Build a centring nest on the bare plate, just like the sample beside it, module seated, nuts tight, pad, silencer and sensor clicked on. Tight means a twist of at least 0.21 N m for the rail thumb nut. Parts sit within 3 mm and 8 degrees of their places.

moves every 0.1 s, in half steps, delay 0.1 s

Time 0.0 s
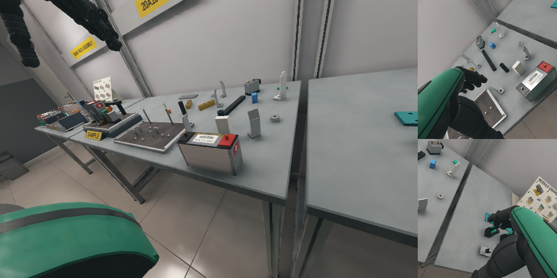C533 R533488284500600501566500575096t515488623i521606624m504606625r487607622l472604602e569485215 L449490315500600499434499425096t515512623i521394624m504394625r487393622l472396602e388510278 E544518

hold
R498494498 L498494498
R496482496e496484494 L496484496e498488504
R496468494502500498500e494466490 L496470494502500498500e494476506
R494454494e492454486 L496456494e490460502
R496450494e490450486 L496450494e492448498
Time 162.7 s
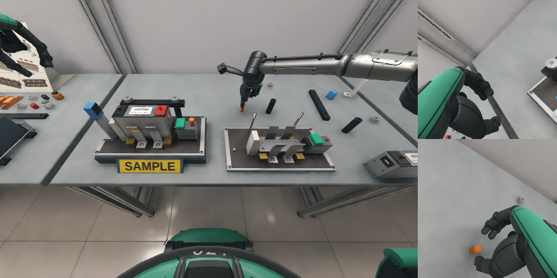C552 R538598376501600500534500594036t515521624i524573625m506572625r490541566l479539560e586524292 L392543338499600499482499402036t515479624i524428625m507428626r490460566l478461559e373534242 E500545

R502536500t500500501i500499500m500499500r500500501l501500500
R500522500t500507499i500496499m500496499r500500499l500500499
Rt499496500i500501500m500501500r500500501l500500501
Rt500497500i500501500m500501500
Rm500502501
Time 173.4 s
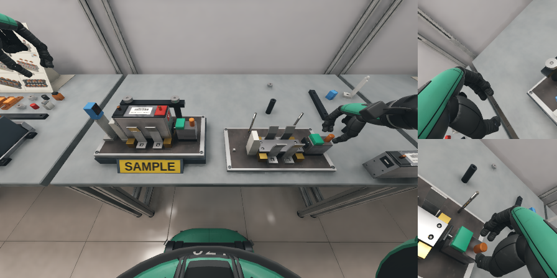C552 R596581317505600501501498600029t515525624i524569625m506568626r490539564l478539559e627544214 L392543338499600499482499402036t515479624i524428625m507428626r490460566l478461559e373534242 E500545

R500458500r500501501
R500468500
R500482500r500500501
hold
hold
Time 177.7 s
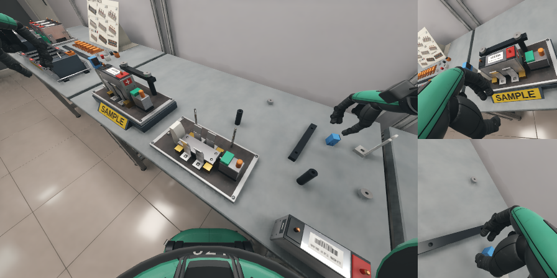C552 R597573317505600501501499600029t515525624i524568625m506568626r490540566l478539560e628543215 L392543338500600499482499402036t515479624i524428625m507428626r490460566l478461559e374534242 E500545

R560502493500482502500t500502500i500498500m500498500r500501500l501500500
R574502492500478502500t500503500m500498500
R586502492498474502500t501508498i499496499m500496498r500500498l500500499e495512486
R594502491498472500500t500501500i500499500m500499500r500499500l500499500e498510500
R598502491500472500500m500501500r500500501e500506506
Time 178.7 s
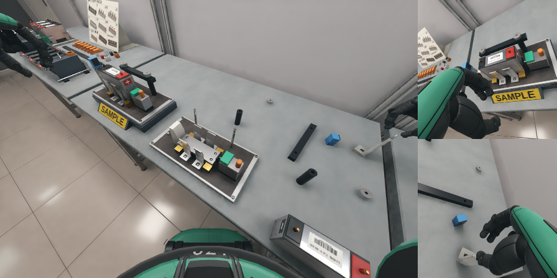C552 R637575315502600499460501592022t515529624i524565625m506565625r490540566l479539560e627544215 L392543338499600499482499402036t515479624i524428625m507428626r490460566l478461559e373534242 E500545

R522500497
hold
R500500500
hold
R500502500
R500518500
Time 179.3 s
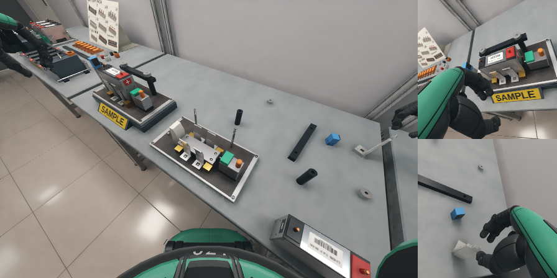C552 R643575315503600499455502589022t515529624i524565625m506565625r490540566l479539560e628543217 L392543338499600499482499402036t515479624i524428625m507428626r490460566l478461559e373534242 E500545

R502534502498500502500
R502544502
R500548500e498510496
R500544500e498512496
R502536500
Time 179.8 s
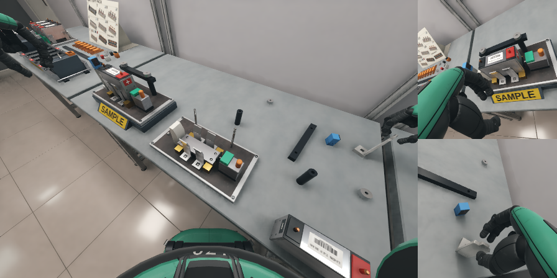C552 R643584315502600498454503589022t515529624i524565625m506565625r490540566l479539560e628543217 L392543338499600499482499402036t515479624i524428625m507428626r490460566l478461559e373534242 E500545

R500522498
hold
hold
hold
Rt500505500i500496500m500495500
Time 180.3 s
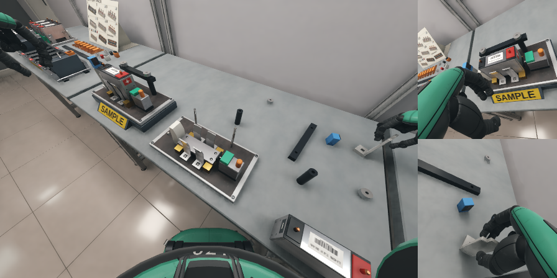C553 R643589314502600498454502589022t515529624i524565625m506565625r490540566l479539560e627544217 L392542338499600499482499402036t515479624i524428625m507428626r490460566l478461559e373534242 E500545

hold
Ri500495500m500495500
Rt500503500i500495500m500495500
Rt500503500i500495500m500495500
Rt500503500i500495500m500495500
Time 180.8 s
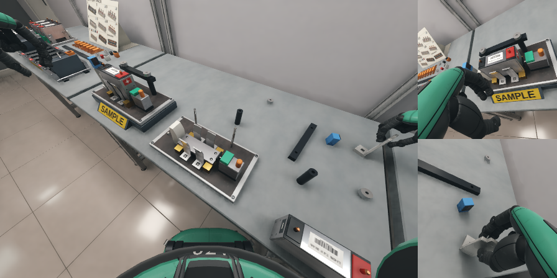C553 R643589314502600498454502589009t515534624i524559625m506558625r490540566l479539560e627544217 L392542338499600499482499402036t515479624i524428625m507428626r490460566l478461559e373534242 E500545

Rt500504500i500495500m500495500
Rt500499500i500495500m500499500
Rt500503499i499499499m500498499
Rt501510497i499497498m500496497r500500498l500500498
Rt502517494i498495497m499493496r500500497
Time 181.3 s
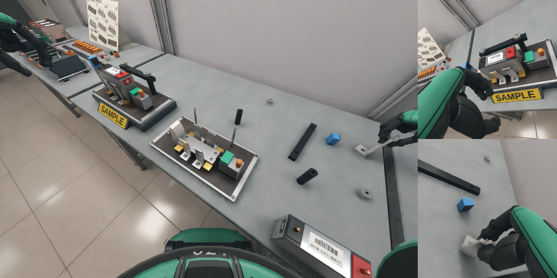C553 R643589314502600498454502589005t515535624i524554625m506555625r490540566l479539560e627544217 L392542338499600499482499402036t515479624i524428625m507428626r490460566l478461559e373534242 E500545

Rt502517494i498493497m499492496r500500497l501500497
Ri498492497r500500497
Rr500500497l501501497
Rr500500497
Rr500500497l500500498
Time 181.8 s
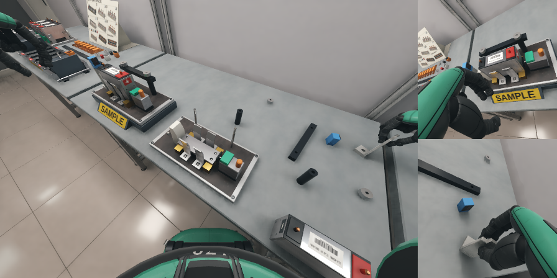C553 R643589314502600498454502589002t515537624i523554625m506554625r490540561l479540555e627544216 L392542338499600499482499402036t515479624i524428625m507428626r490460566l478461559e373534242 E500545

Rr500500497l500500498
hold
Rt501515494r500501498l500501498
hold
R500488500
R500472500r499501499l500501499
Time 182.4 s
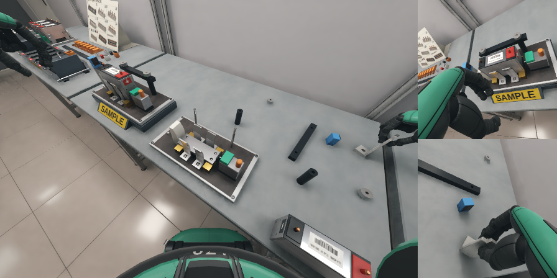C553 R643589314502600498454502589002t515537624i523554625m506554625r491541557l479541552e627544216 L392542338499600499482499402036t515479624i524428625m507428626r490460566l478461559e373534242 E500545

R500460500
R500458500
R500468500t501515495r500502499
hold
hold
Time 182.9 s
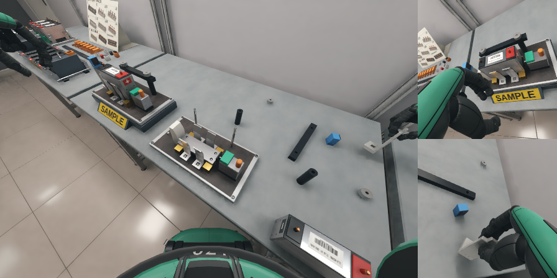C553 R643580315502600499454502589002t515537623i523554625m506554625r490542556l478542551e628543217 L392542338499600499482499402036t515479624i524428625m507428626r490460566l478461559e373534242 E500545

hold
R500498500 B503501500
B510505501
B519510501
B527514501
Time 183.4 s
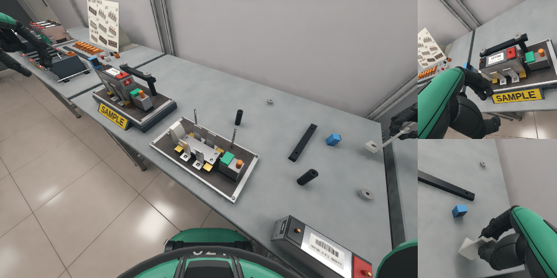C552 R643580315502600499454502589002t515537624i523554625m506554625r490543556l478542551e627543218 L392542338499600500482499402036t515479624i524428625m507428626r490460566l478461559e373534243 E500545

B532517501
B532517502
B527514502
B519510501
hold
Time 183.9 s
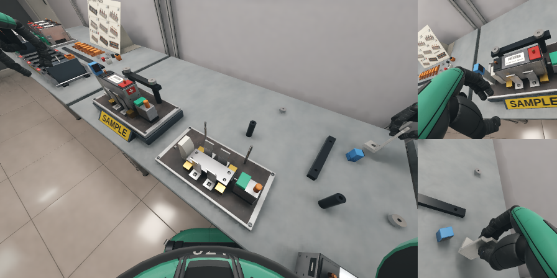C553 R643580314502600498454503589002t515537624i523554625m506554625r490543556l478542551e628542216 L392543338500600499482499402036t515479624i524428625m507428626r490460566l478461559e374534241 E500545

hold
hold
hold
hold
hold
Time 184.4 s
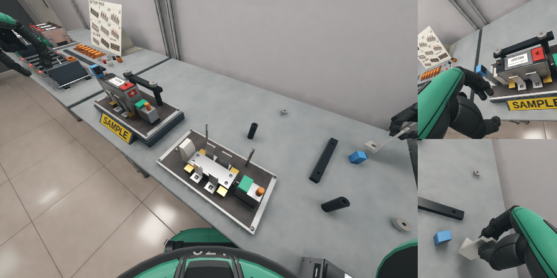C552 R643580315502600499454502589002t515537624i523554625m506554625r490543556l478542551e627543218 L392542338499600499482499402036t515479624i524428625m507428626r490460566l478461559e373534243 E500545

hold
hold
R488482499
R468466502500498500500
R442460503500494500500
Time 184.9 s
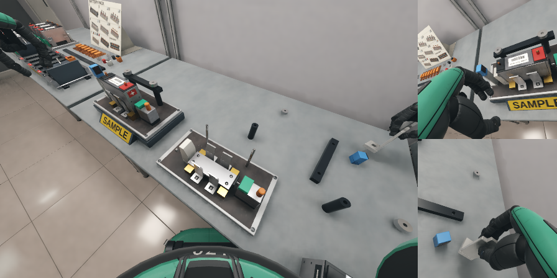C552 R642579315502600498455502589002t515537624i523554625m506554625r490543556l478542551e627543217 L392542338499600499482499402036t515479624i524428625m507428626r490460566l478461559e373534242 E500545

R418464502500492500500
R402470503502490502500
R394476503502490502500e498508494
R392480503500490502500t500515494e500504500
R390482503500490502500e500502508
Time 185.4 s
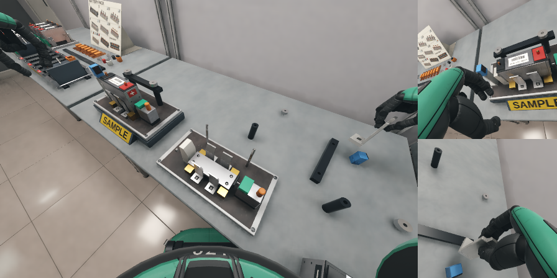C553 R620570315502600500448501586002t515537624i523554625m506554625r490543556l478542551e627543215 L392542338499600499482499402036t515479624i524428625m507428626r490460566l478461559e373534242 E500545

R390484503500490504500
R390480503502490504500
R392484501500490502500
R392482503500490502500
R392482505502490502500
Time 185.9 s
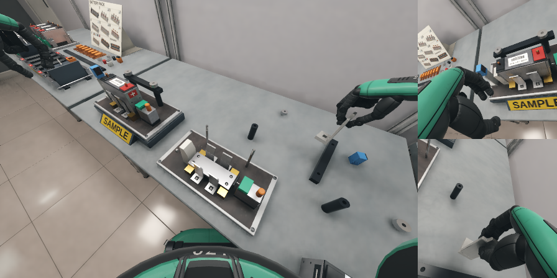C552 R590566315501600501441500580002t515537623i523554625m506554625r490543556l478542551e628541219 L392543338499600499482499402036t515479624i524428625m507428626r490460566l478461559e373534242 E500545

R392482503502490502500
R392482503500490502500
R392482503500490502500
R390482503502492504500
R392482503502492504500
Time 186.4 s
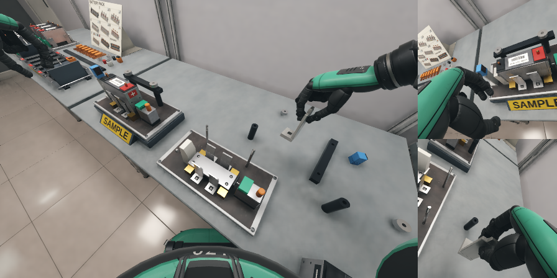C552 R560562315500600501433499574002t514537623i523554625m506554625r490543556l478542551e628531232 L392543338499600499482499402036t515479624i524428625m507428626r490460566l478461559e373534242 E500545

R394482505502490502500
R392482505502490502500e474438577
R392482505502490502500
R394480505502492502500
R392480505502492502500
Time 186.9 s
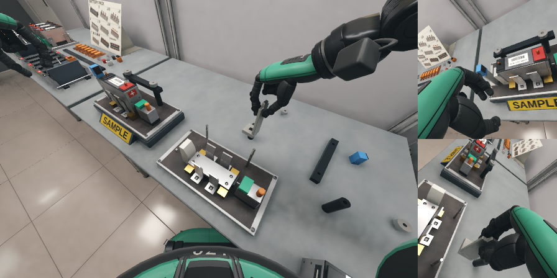C552 R533557314498600503427497569002t514537623i523554625m506554625r490543556l478542551e621516252 L392543338499600499482499402036t515479624i524428625m507428626r490460566l478461559e373534242 E500545

R392482505502490502500e438444575
R392482505502490502500e429446569
R392482507502492502500e425452564
R392486507502492504500e421462560
R394496507502490504500e419472556
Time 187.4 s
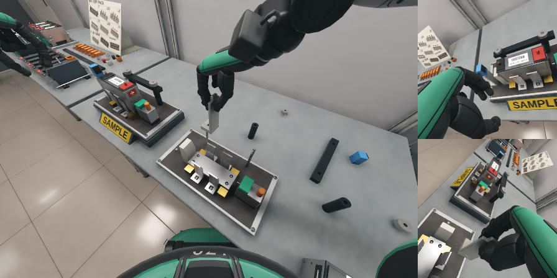C553 R500552314497600503421495561002t514537623i523554625m506554625r490543556l478542551e602501272 L392542338499600499482499402036t515479624i524428625m507428626r490460566l478461559e373534242 E500545

R404520507502490502500
R418546506504494502500
R444566505504496502500
R470578505
R490580504e481520521
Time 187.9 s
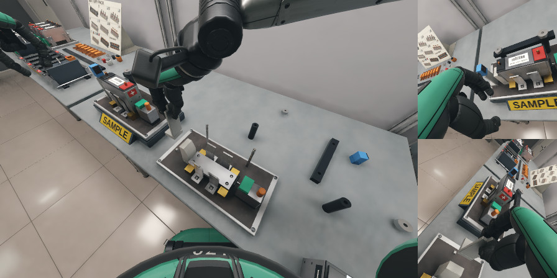C553 R477558313495600504417494555002t514537623i523554625m506554625r490543556l478542551e582498285 L392542338499600499482499402036t515479624i524428625m507428626r490460566l478461559e374534242 E500545

R502576502
R504562502
R502546500
R502524500
R502508500
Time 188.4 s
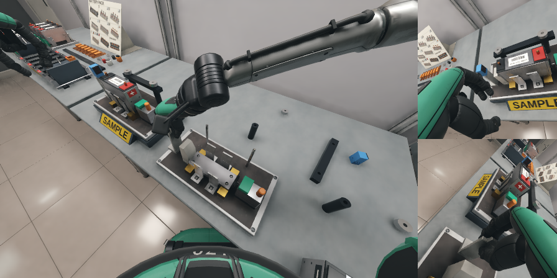C553 R474578314495600504416493554002t514537623i523554625m506554625r490543556l478542551e578505289 L392542338499600499482499402036t515479624i524428625m507428626r490460566l478461559e373534242 E500545

hold
hold
R500500504502502504500
R500502506502504506500
R500510504502504504500
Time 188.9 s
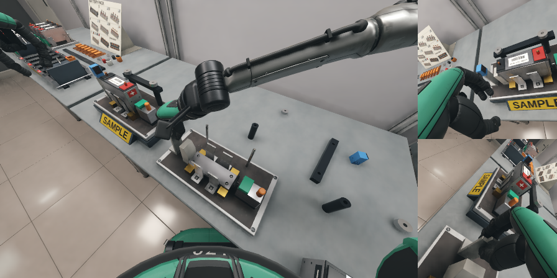C553 R474580314493600505417492555002t514537623i523554625m506554625r490543556l478542551e579506290 L392542338499600499482499402036t515479624i524428625m507428626r490460566l478461559e373534242 E500545

R500518502
R500520500t501514495
R502518500
R502510500e496498500
Re496498500
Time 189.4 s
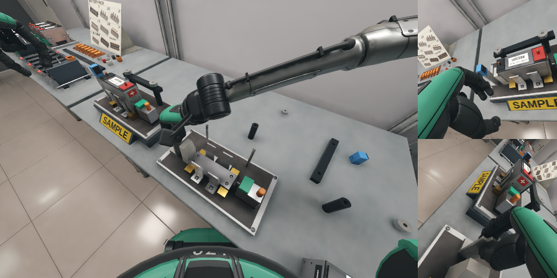C553 R474584314492599506418490556002t514537623i523554625m506554625r490543556l478542551e579509291 L392542338499600499482499402036t515479624i524428625m507428626r490460566l478461559e373534242 E500545

R500502498
hold
Rt500511497i499494498m500494497
Rt500504499i500498499m500498499
Rt500499500i500501500m500501500
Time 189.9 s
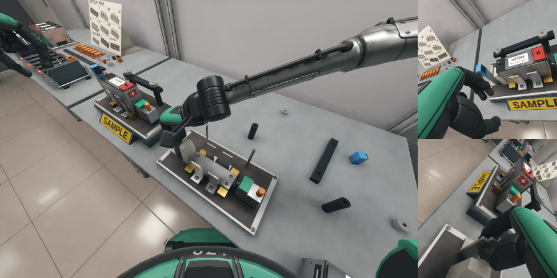C552 R474585315492599506418489556002t514537624i523554625m506554625r490543556l478542551e579509291 L392543338499600499482499402036t515479624i524428625m507428626r490460566l478461559e373534242 E500545

Rt500499500i500502500m500501500
R500502500t500498500i500502500m500502500
Rt500498500i500502500m500502500
Rt500495500i500506500m500507500r500499501l500499501
Ri500506500r500499502
Rr500498506l501498505
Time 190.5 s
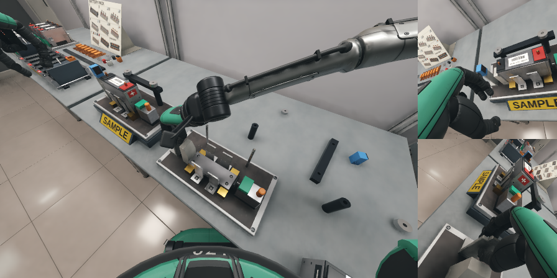C552 R474586315492599506418490556010t514533624i524558625m506559625r490543556l478541551e579509291 L392543338499600499482499402036t515479624i524428625m507428626r490460566l478461559e373534242 E500545

Rt501499500r500499504l501499504
R500496500t501499501l501498504
R500478500r500498503l501499503
R500456498r500498503
R500438498r500499503l500500502e507458480
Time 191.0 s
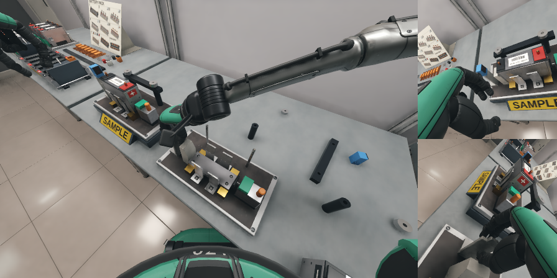C552 R474585315492599506418490556018t515530624i524563625m506563625r490541561l479539556e579508291 L392543338499600499482499402036t515479624i524428625m507428626r490460566l478461559e373534242 E500545

R502430498r500500502
R500436498l500500501
R500452498r500501501l500501501
R500474500r500501501
hold
